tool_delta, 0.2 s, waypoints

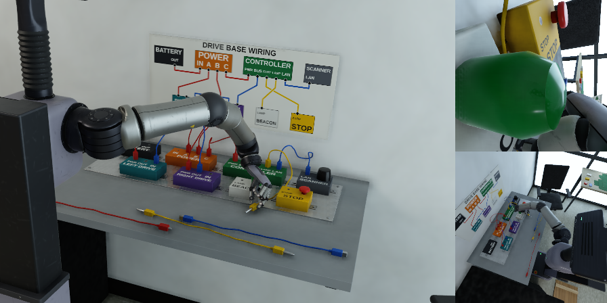R 123 714 1319, -29 87 -41, 85 4 -52, 1, tips 15 31 104, 13 52 105, 6 38 53, -8 36 47. Base. Camera 735, 2 38 92, 100 -5 0

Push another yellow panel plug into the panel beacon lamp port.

R490489478500509501499t502524488i504477490m500500500r500500500 B500500500
